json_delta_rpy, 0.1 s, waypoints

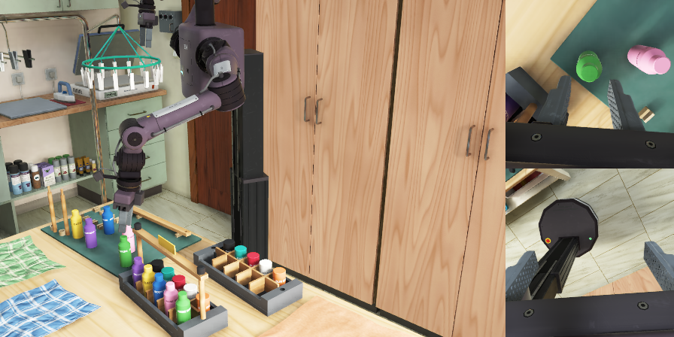R 224 -283 565, 12 6 -99, 2 -100 -6, 110. L 464 481 142, 15 -8 -99, -46 -89 1, 38. Base. Camera 637 1920 827, -35 -87 -34, -93 37 0

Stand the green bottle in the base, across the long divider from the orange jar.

{"right": {"position": {"x": -1.1, "y": 0.2, "z": 0.2}, "rotation": {"roll": 0.1, "pitch": 0.0, "yaw": 0.0}}, "left": {"position": {"x": 5.9, "y": -3.1, "z": -12.4}, "rotation": {"roll": 0.4, "pitch": -0.3, "yaw": -0.5}}, "base": {"forward": -0.1, "left": 0.0, "turn_left": 0.0}}
